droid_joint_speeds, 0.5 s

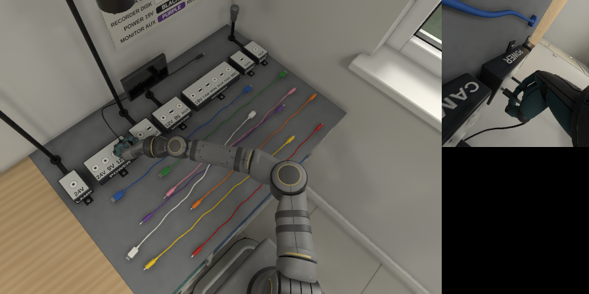R joints 56 92 79 85 -24 10 -152, 689 25 866, 96 0 -29, -1 100 -5, 0, tips 16 29 91, 15 47 92, 6 38 53. Torso joints 493. Base. Camera 205 105 1655, 29 -34 -90, -70 -72 5

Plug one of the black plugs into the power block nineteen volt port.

[0.00, 0.05, 0.02, -0.02, -0.05, 0.03, -0.01, 1.00, 0.000, 0.000, 0.000, 0.000, 0.000, 0.000, 0.000, 0.000, 0.000, 0.000, 0.000, 0.000, 0.000]
